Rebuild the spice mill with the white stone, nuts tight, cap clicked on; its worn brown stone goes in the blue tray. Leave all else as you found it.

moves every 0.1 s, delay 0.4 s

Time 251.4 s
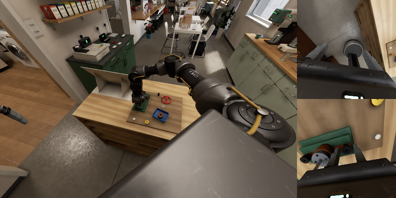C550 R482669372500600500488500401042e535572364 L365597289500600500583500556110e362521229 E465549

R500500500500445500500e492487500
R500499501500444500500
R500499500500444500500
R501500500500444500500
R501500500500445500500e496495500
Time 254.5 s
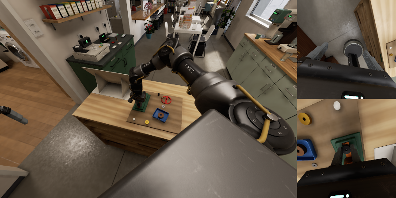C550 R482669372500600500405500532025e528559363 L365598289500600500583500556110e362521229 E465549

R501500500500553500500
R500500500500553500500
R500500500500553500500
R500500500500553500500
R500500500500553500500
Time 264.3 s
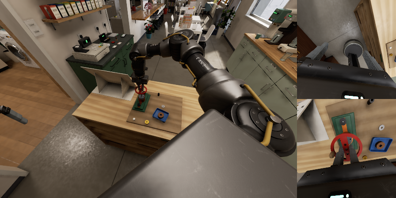C550 R487642390500600500597500476018e538551365 L365597289500600500583500556110e363521229 E465549

R500506500
R500509499
R500512499
R500513500
R500511500
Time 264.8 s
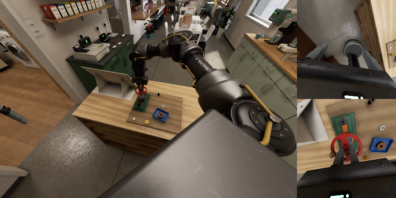C550 R487645390500600500597500476018e538553365 L365597289500600500583500556110e363521229 E465549

R500509500
R500506500501500500500
hold
hold
hold
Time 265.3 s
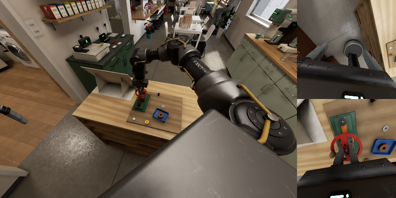C550 R487651390500600500597500476018e536557365 L365597289500600500583500556110e362521229 E465549

R500507499
R500514499
R500517500
R500514500
R500511500
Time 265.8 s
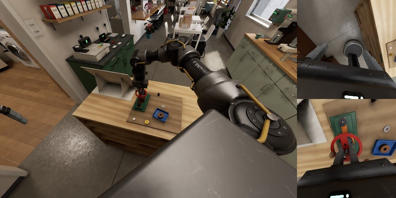C550 R487654390500600501597500476018e536558365 L365597289500600500583500556110e362521229 E465549

R500507499
R500503500
hold
hold
R500500499500500500518
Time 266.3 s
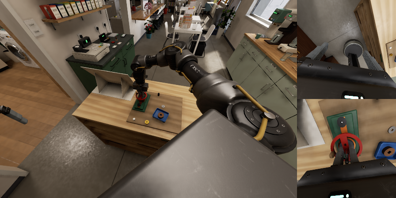C550 R487660390500600501597500476018e535563365 L365597289500600500583500556110e362521229 E465549

hold
hold
hold
R501499500
R501492500
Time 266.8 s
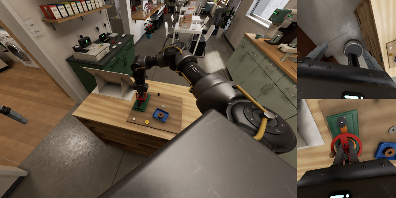C550 R487660390500600501597500476033e535563365 L365597289500600500583500556110e362521229 E465549

R500483500
R500474500
R500468500500499500500e505476502
R506466503500495500500
R513468507499490500500
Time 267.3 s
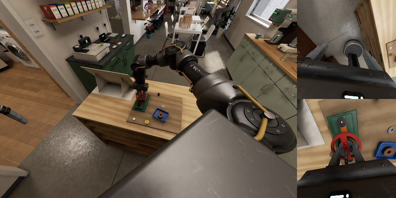C550 R487657390500600501597500476036e536561365 L365597289500600500583500556110e362521229 E465549

R526482514499486500500
R537496520500484500500
R543512523500482500500
R543521524500481500500
R542528523500481500500
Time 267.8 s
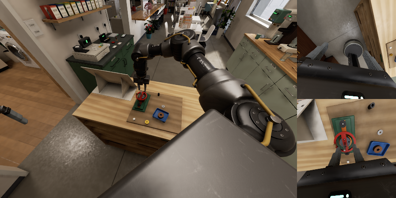C550 R492642393500600500599500489036e543550366 L366597289500600500583500556110e363521229 E465549

R538531521500482500500
R532532518500483500500
R527531515501485500500
R521529511501487500500
R516526508500489500500e500522499
